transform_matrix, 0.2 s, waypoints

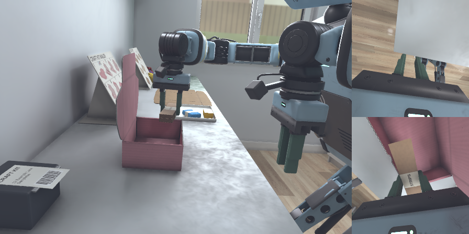R 567 -70 122, -1 -1 -100, 99 -17 -1, 39. L 352 331 142, 0 0 -100, 0 -100 0, 24. Base. Camera 573 792 343, -3 -96 -27, -100 1 6
right matrix: 0.167 0.986 -0.011 0.567 0.986 -0.167 -0.009 -0.070 -0.011 -0.009 -1.000 0.122; gripper: 0.039
left matrix: 1.000 0.002 -0.004 0.352 0.002 -1.000 0.002 0.331 -0.004 -0.002 -1.000 0.142; gripper: 0.024
base: 0.000 0.000 0.000

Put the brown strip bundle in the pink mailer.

right matrix: 0.033 0.999 -0.003 0.578 0.999 -0.033 -0.002 -0.026 -0.002 -0.003 -1.000 0.114; gripper: 0.030
left matrix: 1.000 0.002 -0.004 0.352 0.002 -1.000 0.001 0.331 -0.004 -0.001 -1.000 0.142
